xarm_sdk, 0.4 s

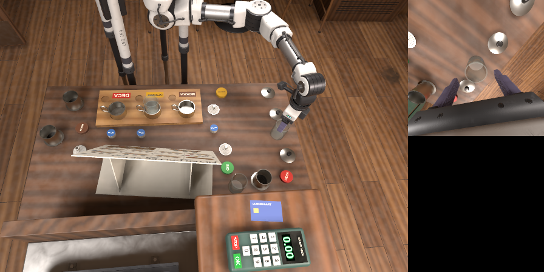R 809 237 117, 1 0 -100, -39 92 0, 80. Base. Camera 1060 -339 973, -36 28 -89, 49 87 7
arm.set_servo_cartesian([809.4, 236.9, 117.3, -179.9, 0.5, -157.2])
arm.set_gripper_position(618)
base.move(0.0, 0.0, 0.0)

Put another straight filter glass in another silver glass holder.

arm.set_servo_cartesian([809.4, 238.3, 76.5, -179.9, 0.4, -157.2])
base.move(-0.1, 0.0, 0.0)
